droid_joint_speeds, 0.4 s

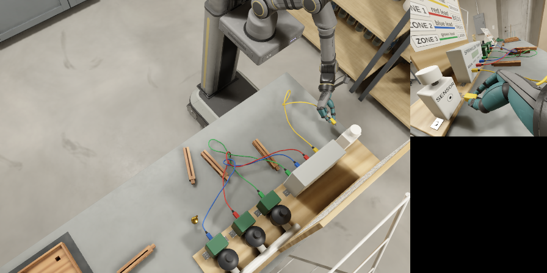R joints -2 43 5 113 64 -54 42, 574 -70 75, 84 -5 -55, -6 -100 0, 4, tips 14 26 104, 13 48 106, 5 38 53. Torso joints 564. Base. Camera 759 -957 1350, -31 30 -90, 63 77 4

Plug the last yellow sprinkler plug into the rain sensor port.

[0.00, 0.12, -0.01, -0.15, -0.02, 0.02, -0.02, 1.00, 0.000, 0.000, 0.000, 0.000, 0.000, 0.000, 0.000, 0.000, 0.000, 0.000, 0.000, 0.000, 0.000]
